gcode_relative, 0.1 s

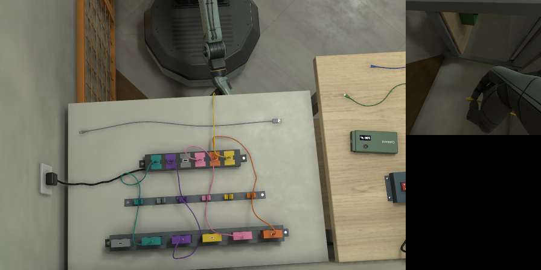R 567 28 540, 71 -48 -52, 57 82 2, 0, tips 22 47 128, 25 65 130, 8 54 76, -13 51 68. Base. Camera 989 -57 2269, -20 1 -98, 6 100 0

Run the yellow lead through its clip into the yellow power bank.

G91 G1 X-0.5 Y0.6 Z1.3 A0.6 B1.7 C-1.1 S0.0
